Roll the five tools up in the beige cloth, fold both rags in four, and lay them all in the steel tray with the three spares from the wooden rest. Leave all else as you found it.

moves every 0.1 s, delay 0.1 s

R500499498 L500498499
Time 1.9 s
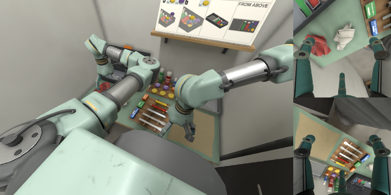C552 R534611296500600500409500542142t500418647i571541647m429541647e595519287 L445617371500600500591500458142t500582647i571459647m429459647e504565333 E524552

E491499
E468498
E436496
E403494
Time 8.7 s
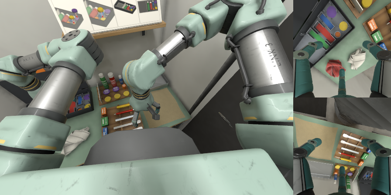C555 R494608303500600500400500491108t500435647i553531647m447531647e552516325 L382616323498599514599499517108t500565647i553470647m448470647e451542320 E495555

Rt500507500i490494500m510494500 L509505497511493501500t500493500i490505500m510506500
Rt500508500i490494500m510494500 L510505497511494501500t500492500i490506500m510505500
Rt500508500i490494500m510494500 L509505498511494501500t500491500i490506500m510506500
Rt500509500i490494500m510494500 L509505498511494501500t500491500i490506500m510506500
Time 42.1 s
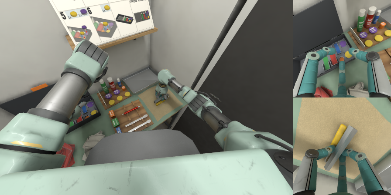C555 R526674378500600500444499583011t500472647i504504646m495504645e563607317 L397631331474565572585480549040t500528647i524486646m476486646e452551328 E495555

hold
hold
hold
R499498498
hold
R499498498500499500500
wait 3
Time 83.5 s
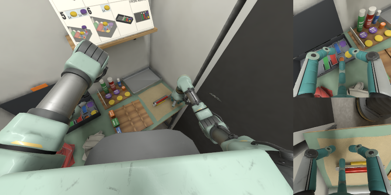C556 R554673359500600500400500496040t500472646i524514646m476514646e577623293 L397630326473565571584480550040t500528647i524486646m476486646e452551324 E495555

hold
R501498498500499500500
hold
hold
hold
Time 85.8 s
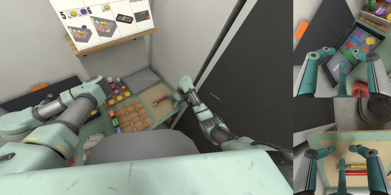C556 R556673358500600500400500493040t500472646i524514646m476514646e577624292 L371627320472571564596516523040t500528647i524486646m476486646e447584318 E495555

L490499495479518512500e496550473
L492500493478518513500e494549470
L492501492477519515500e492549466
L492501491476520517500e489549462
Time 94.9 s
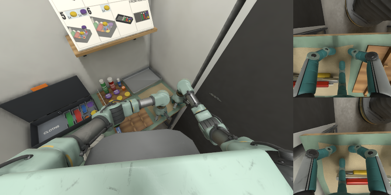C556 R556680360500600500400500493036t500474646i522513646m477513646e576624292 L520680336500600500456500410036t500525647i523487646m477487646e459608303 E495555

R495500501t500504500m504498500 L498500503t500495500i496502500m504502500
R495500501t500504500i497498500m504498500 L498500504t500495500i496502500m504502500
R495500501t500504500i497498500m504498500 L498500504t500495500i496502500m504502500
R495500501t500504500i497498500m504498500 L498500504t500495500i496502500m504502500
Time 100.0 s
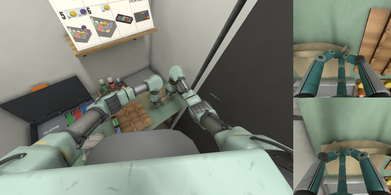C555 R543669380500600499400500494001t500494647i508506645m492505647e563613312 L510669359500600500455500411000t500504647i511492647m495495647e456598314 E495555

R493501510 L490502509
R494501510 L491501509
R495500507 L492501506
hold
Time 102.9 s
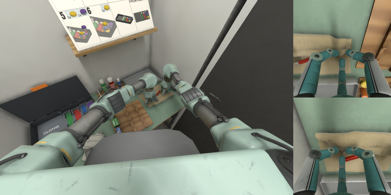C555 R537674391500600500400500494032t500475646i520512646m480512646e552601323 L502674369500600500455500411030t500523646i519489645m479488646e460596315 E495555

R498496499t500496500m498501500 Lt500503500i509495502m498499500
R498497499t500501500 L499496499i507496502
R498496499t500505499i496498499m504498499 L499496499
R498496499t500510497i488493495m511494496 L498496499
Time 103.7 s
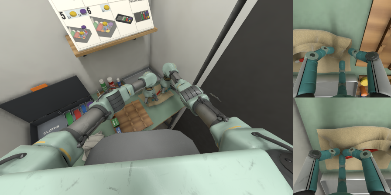C555 R536672392500600500400500494005t500486642i508504640m492504640e551599324 L502672369500600500455500411040t500526646i527484647m477487646e460595315 E495555

R496480495i516510507m484510507 L492479495i496502499
R493479492t500491503i513507505m488508505 L491476491
R492479487m495503501 L489475487i498501500
R490479483i501501500 L488474483
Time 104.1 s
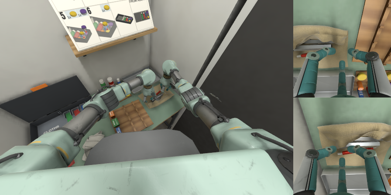C555 R535666391500600500400500494035t500474646i522513647m478513647e552601323 L500665368500600500455500411037t500526646i524486647m477487646e453595317 E495555

R491480483 L487475482
R493485487 L490481486
L494489491
hold
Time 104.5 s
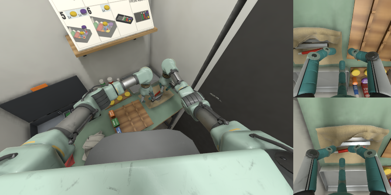C555 R532661387500600500400500494036t500474647i522513647m478513646e553606319 L496658363500600500455500411037t500526646i523487647m477487646e443595317 E495555

hold
hold
hold
L496498496500507500500t500509500i507496500m492495500
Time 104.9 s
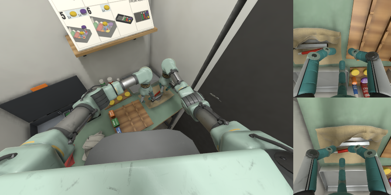C555 R532661387500600500400500494036t500474647i522513647m478513646e553606319 L496658363500600500455500411037t500526646i523487647m477487646e442595317 E495555

L492498493500514500500t500517500i515492500m485491500
L489499490500519500500t500524500i521488500m479488500
L488499489500521500500t500526500i524486500m476486500
L488499489500521500500t500519500
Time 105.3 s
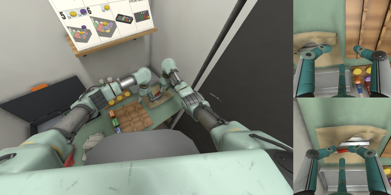C555 R532661387500600500400500494036t500474647i522513647m478513646e553606319 L494658361500600500442500418073t500546647i538478647m462478647e439595317 E495555

R499498497 L488498490500521500500
R498501492500496500500 L489498490500521500500
R497505486500493500500 L488498490500521500500
R496508481500490500500 L488498489500522500500
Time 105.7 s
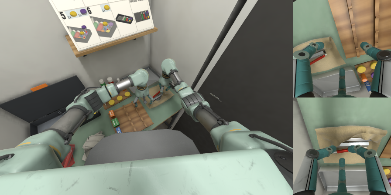C555 R532661386500600500400500492036t500474647i522513647m478513646e553607319 L490658358500600500425500434104t500560647i552470647m448470647e434597316 E495555

R496508479500489500500 L488499489500522500500
R496509479500488500500 L489499489500521500500
R496509479500489500500 L488499489500521500500
R496509479500488500500 L488498489500521500500
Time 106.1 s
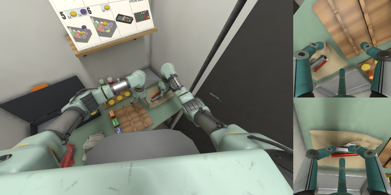C555 R530664380500600500402500480036t500474647i522513647m478513646e555612314 L486658355500600500411500455104t500560647i552470647m448470647e429598315 E495555

R496509480500489500500 L488498490500521500500
R497509485500492500500 L489498490500521500500
R498510491 L489499490500521500500
R499510496 L488499490500521500500
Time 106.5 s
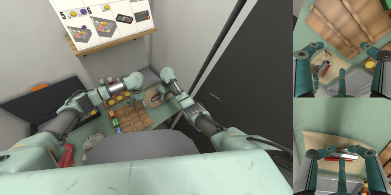C555 R529668374500600500405500469036t500474647i522513647m478513646e557616310 L483658352500600500403500478104t500560647i552470647m448470647e425598313 E495555

R500511498 L488499489500522500500
R500510499 L488498489500522500500
R500510499 L489498490500520500500
R500510499 L493498492500514500500
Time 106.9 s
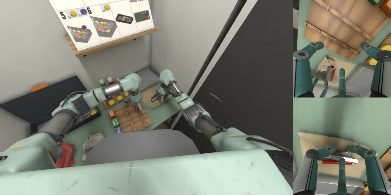C555 R529672374500600500405500469036t500474647i522513647m478513646e557617309 L479658349500600500400500502104t500560647i552470647m448470647e420599312 E495555

R499510498 L496499495
L499499497500503500500
R500503498
hold
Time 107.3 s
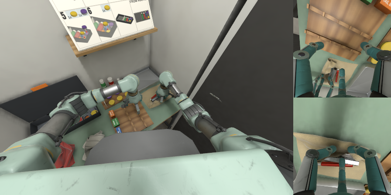C555 R529675374500600500405500469034t500474647i521513645m478513646e557617309 L478658348500600500401500512104t500560647i552470647m448470647e418599311 E495555

Ri502500502
Ri503501502
hold
R501502498i504501502
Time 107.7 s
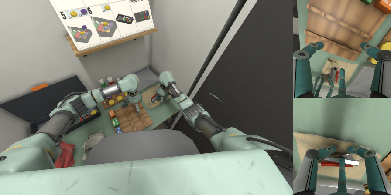C556 R528675371500600500405500467034t500474647i520513645m478513646e557617306 L477658344500600500401500510104t500560647i552470647m448470647e418599306 E495555

Ri505501502
L502499500
Ri505501503
Ri506501503
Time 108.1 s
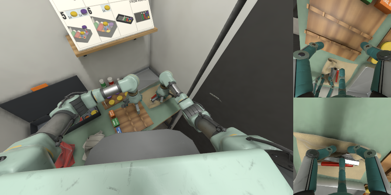C556 R528675371500600500405500467034t500474647i521512645m478513646e557617306 L477658344500600500401500510104t500560647i552470647m448470647e418599306 E495555

hold
hold
Ri507502503
hold
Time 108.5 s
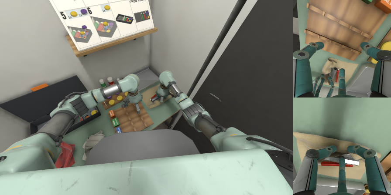C556 R528674371500600500405499467034t500474647i521512646m478513646e557617306 L478658344500600500401500510104t500560647i552470647m448470647e418599306 E495555

Ri507503503
hold
Ri504504502
Ri497500499
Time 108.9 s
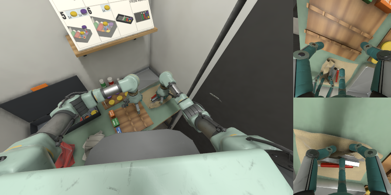C556 R528676371500600499405500467039t500474647i527514649m478513646e557617306 L478658344500600500401500510104t500560647i552470647m448470647e418599306 E495555

Ri496500498
Ri495499498
Ri496499499
hold
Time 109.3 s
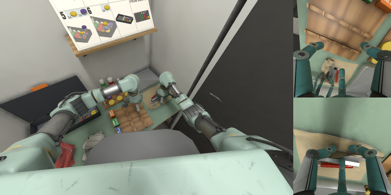C555 R529676374500600500405500469037t500474647i524514647m478513646e557617309 L478658348500600500401500512104t500560647i552470647m448470647e418599311 E495555

hold
hold
R499496499t500503500i498499500m502499500
R499494500t500505500i495497500m504498500
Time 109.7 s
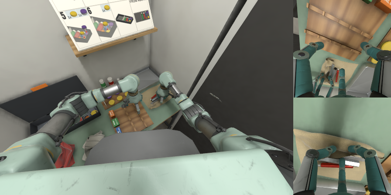C555 R529676374500600500405500469035t500475647i522513647m478513646e557617309 L478658348500600500401500512104t500560647i552470647m448470647e418599311 E495555

R498494501t500505500
Rt500505500i495497500m504498500
R498498500t500505500i495497500m504498500
Rt500505500i495497500m504498500
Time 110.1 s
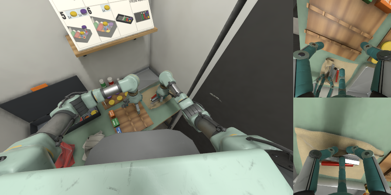C555 R529675375500600500405500469023t500481647i517510647m482510646e556617310 L478658348500600500401500512104t500560647i552470647m448470647e418599311 E495555

R499499500t500505500i495497500m504498500
R499498500t500505500i495497500m504498500
R498498500t500505500i495497500m504497500
R498498500t500505500i495497500m504497500
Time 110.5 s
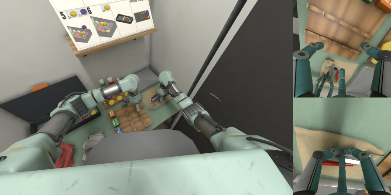C555 R528675375500600500405500469011t500487647i511506647m487508647e556616310 L478658348500600500401500512104t500560647i552470647m448470647e418599311 E495555

R498498500t500505500i495497500m504497500
R499498500t500505500i495497500m504498500
Rt500505500i494497499m504498500
Rt500506500i494497499m505498500
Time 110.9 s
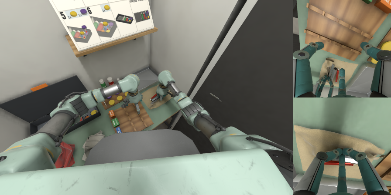C555 R528675376500600500405500469002t500492647i507504648m490506647e555616310 L478658348500600500401500512104t500560647i552470647m448470647e418599311 E495555

R500498499t500506500i493496499m505497500
Rt500507499m507496499
Rt500507496i491494495m509495495
Rt500517490i479488485m521488486
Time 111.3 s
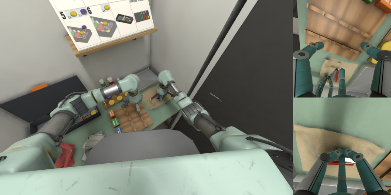C555 R528675376500600500405500469000t500494649i506504650m489505650e555616310 L478658348500600500401500512104t500560647i552470647m448470647e418599311 E495555

Rt500524484i470482475m530483477
Rt500526483i468481473m532482475
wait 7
R499495500
R497492502
R496490504
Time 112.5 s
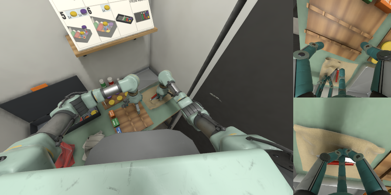C555 R528674376500600500405500469000t500495648i505504649m490505649e555615311 L478658348500600500401500512104t500560647i552470647m448470647e418599311 E495555

R495490505
R495491506501502501500
R494493507502504502500
R494494508503506502500
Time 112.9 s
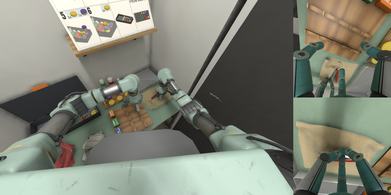C555 R526672378500600500405500470000t500495648i505504649m490505649e553614313 L478658348500600500401500512104t500560647i552470647m448470647e418599311 E495555

R493495508504507502500
R494495508504507502500
R494495508503507502500
R496496505502505502500
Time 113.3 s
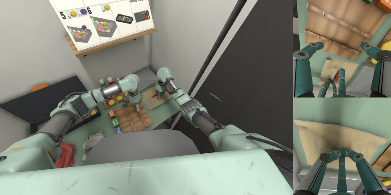C555 R524671381498600504403499476000t500495648i505504649m490505649e553613313 L478658348500600500401500512104t500560647i552470647m448470647e418599311 E495555

hold
hold
hold
hold
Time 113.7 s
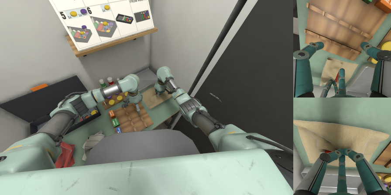C555 R523670383496600505402497480000t500496648i505504649m490505649e552612314 L478658348500600500401500512104t500560647i552470647m448470647e418599311 E495555

hold
R498499501501501501500
R496500504502503501500
R494500507503504502500
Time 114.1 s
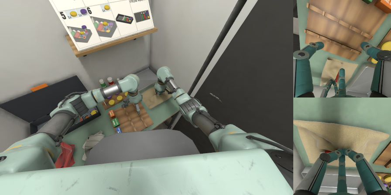C555 R523670383496600506402497481000t500496648i505504649m490505649e552612314 L478658348500600500401500512104t500560647i552470647m448470647e418599311 E495555

R494501508503504502500
R494501508504504503500
R494501508504503503500
R494501507503503503500
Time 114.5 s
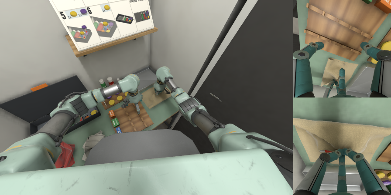C555 R521671387493599510401495485000t500496648i505504649m490505649e551611315 L478658348500600500401500512104t500560647i552470647m448470647e418599311 E495555

R494501507503504502500
R494503507503504502500
R494505506503503502500
R495506506503502503500
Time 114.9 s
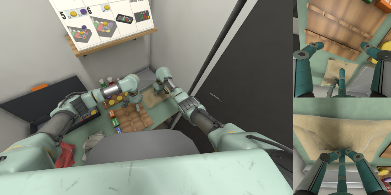C555 R519673390492599513401493489000t500496648i505504649m490505649e549610316 L478658348500600500401500512104t500560647i552470647m448470647e418599311 E495555

R495506505503502503500
R496506506504502503500
R495506506504502502500
R495506506503502502500
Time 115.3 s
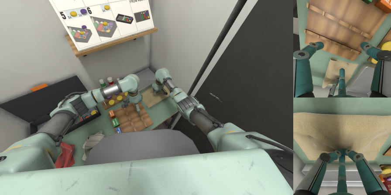C555 R517675392489598516401490491000t500496648i505504649m490505649e549610316 L478658348500600500401500512104t500560647i552470647m448470647e418599311 E495555

R496506505503502502500
R497504503502502502500
hold
hold
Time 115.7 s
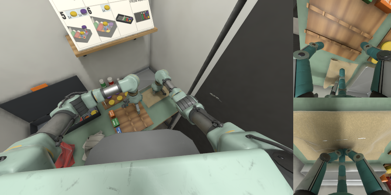C555 R516678394487597520401489493000t500496648i505504649m490505649e547609317 L478658348500600500401500512104t500560647i552470647m448470647e418599311 E495555

hold
hold
R500498499t500518489i475485480m526485481
R499498499t500485503i505502499m496502499
R499498500t500447504i545525502m459524502
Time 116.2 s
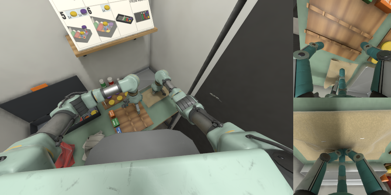C555 R516678394487597520401488493000t500496648i505504649m490505649e547609317 L478658348500600500401500512104t500560647i552470647m448470647e418599311 E495555

R498498500t500436501i558534498m450530500
R499498500t500440494i554531496m452528498
R500499499t500456488i534520492m471517494
Rt500470488i520511493m487508496
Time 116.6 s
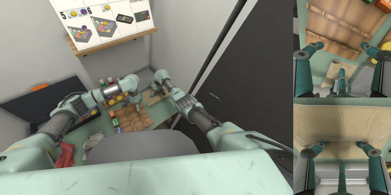C555 R515677395487597520401488493104t500439651i551530651m448530651e546608317 L478658348500600500401500512104t500560647i552470647m448470647e418599311 E495555

R500498499t500481491i510505497
R500494499i505502498m496502498
R500490498t500496498i500499500m496502498
R501487498t500502502i496498501m496502498
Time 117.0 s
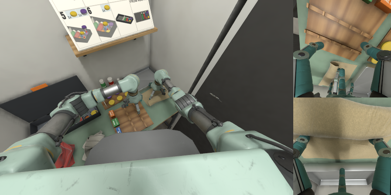C555 R515677395487597520401488493142t500408638i570540645m437537647e546608317 L478658348500600500401500512104t500560647i552470647m448470647e418599311 E495555

R501486497t500513507i496498502
R501486497t500516508m499500500
R501486497500499500500t500513506i498499501m501500501
R501489496500494499500t500507503
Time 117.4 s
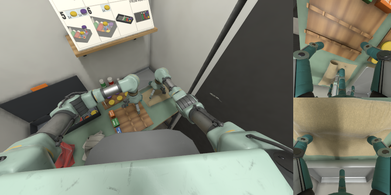C555 R515674395487597520401488493140t500418644i566538646m434538646e547609317 L478658348500600500401500512104t500560647i552470647m448470647e418599311 E495555

R502492495500487497500t500503501
R502494494500482496500
R503494493500480496500
R503495493499480496500
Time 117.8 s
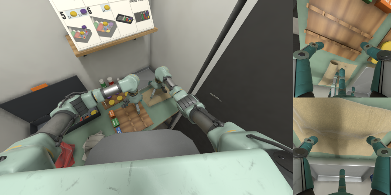C555 R515671394487597519402490482134t500425647i565538646m435538647e549609317 L478658348500600500401500512104t500560647i552470647m448470647e418599311 E495555

R503495493499480496500
R503495494499480496500
R503495493500480496500
R502494493500480496500
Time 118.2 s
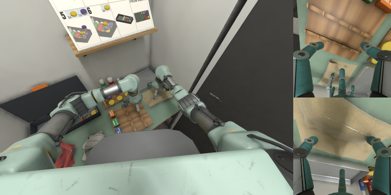C555 R516670392488598514409495458134t500425647i565538646m435538647e550608318 L478658348500600500401500512104t500560647i552470647m448470647e418599311 E495555

R502495493500480495500
R502495493500480495500
R503495494500480495500
R503495494499480496500
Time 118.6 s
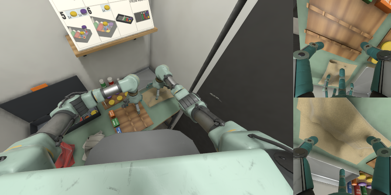C555 R517669391490599512421500438134t500425647i565538646m435538647e551607318 L478658348500600500401500512104t500560647i552470647m448470647e418599311 E495555

R503495494499480496500
R503495493499480496500
R503495492500480496500
R503495493500480496500
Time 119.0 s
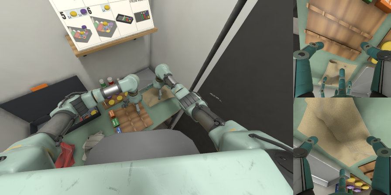C555 R518668389492599509435502424134t500425647i565538646m435538647e551606319 L478658348500600500401500512104t500560647i552470647m448470647e418599311 E495555

R502495493500481496500
R501496495499486497500
hold
hold
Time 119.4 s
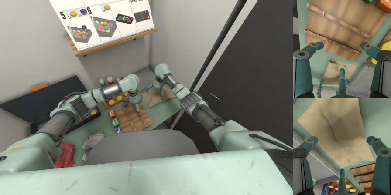C555 R519667388495600508453504412134t500425647i565538646m435538647e552606319 L478658348500600500401500512104t500560647i552470647m448470647e418599311 E495555

hold
hold
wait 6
R502502496499501499500
R504505494498502498500
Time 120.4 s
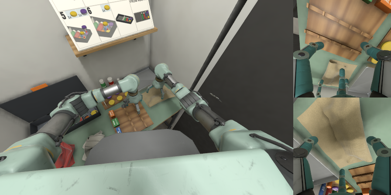C555 R519667388495600507455504411134t500425647i565538646m435538647e552606319 L478658348500600500401500512104t500560647i552470647m448470647e418599311 E495555

R505508492497502497500
R505509492496502497500
R505510492496502497500
R505510493496502498500
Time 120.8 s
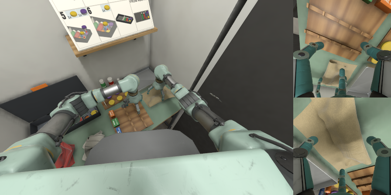C555 R520670386498600503453502412134t500425647i565538646m435538647e551606319 L478658348500600500401500512104t500560647i552470647m448470647e418599311 E495555

R504509495
R503509496
R501508497
R500508498500500499500
